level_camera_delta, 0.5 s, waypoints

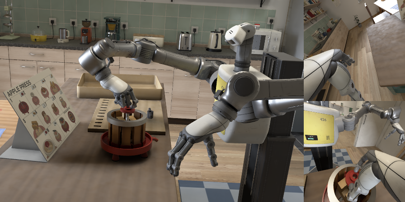R -70 431 1242, 26 93 27, 76 -2 -65, 23, tips 15 21 123, 18 72 123, 7 48 68, -11 46 60. L 130 414 770, 0 100 0, 92 0 38, 104, tips 9 10 133, 25 -112 135, 6 -113 135, -11 -113 131. Camera 625, 2 31 95, 100 -6 0

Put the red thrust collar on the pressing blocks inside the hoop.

R500522500500500500485t502519495i502484493m500500500r500499501 L500500500500500500500
